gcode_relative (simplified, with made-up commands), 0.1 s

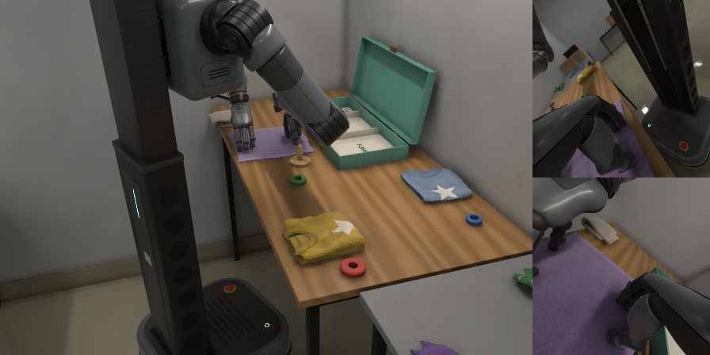R 430 77 19, 1 0 -100, 40 91 0, 43, tips 17 16 124, 26 76 125, 6 76 124, -15 75 121. L 266 151 18, 0 -1 -100, 41 91 -1, 44, tips 17 -16 124, 26 -76 125, 6 -76 124, -15 -76 121. Base. Camera -523 -1154 725, 49 72 -48, 81 -58 -5

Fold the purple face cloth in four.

T1 G91 G1 X0.0 Y0.0 Z0.0 A0.0 B0.0 C0.0 S34.9
T1 M100 (thumb) 0.0 1.3 0.0
T1 M100 (index) -0.1 -1.0 0.0
T1 M100 (middle) 0.0 -1.1 0.0
T1 M100 (ring) 0.1 -1.2 0.0
T2 G91 G1 X0.0 Y0.0 Z0.0 A0.0 B0.0 C0.0 S35.6
T2 M100 (thumb) -0.1 -1.0 0.0
T2 M100 (index) -0.1 1.0 0.0
T2 M100 (middle) 0.0 1.2 0.0
